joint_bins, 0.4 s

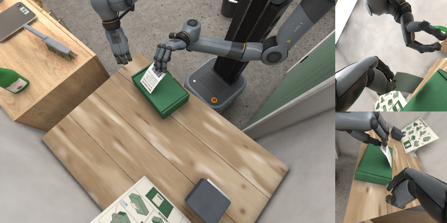R joints 36 31 -22 88 57 -86 -31, 616 -173 133, -9 -16 -98, 45 88 -18, 11, tips 16 33 123, 25 61 125, 6 60 124, -14 61 121. L joints 15 8 -56 85 -80 -72 79, 561 -13 168, 78 37 -50, -57 10 -81, 0, tips 17 -39 123, 24 -53 123, 6 -50 125, -13 -48 120. Torso joints 710. Base. Camera 783 318 754, -20 -27 -94, -76 65 -2

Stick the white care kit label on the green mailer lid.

128 128 128 128 128 128 128 30 128 128 128 128 128 128 128 128 128 128 128 128 126 128 122 117 121 124 133 0 127 128 128 128 128 128 128 129 127 128 128 128 128 128 128 128
